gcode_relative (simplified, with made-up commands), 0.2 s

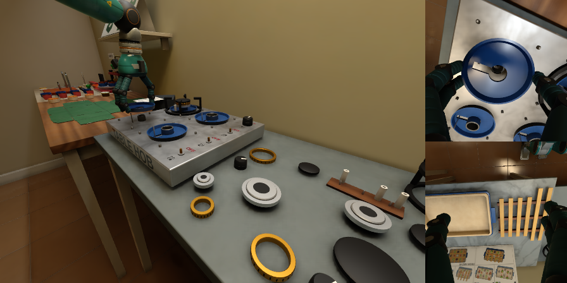R 238 -435 274, 0 0 -100, 0 100 0, 126, tips 0 -75 146, 12 74 147, -12 74 147. L 390 630 110, -3 5 -100, 95 32 -1, 93, tips 0 59 145, 12 -51 147, -12 -50 147. Base. Head 45 26. Camera 173 65 242, 63 64 -44, 71 -71 0

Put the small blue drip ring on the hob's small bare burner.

T2 G91 G1 X-0.2 Y-0.5 Z-1.1 A0.0 B-1.0 C0.5 S77.6
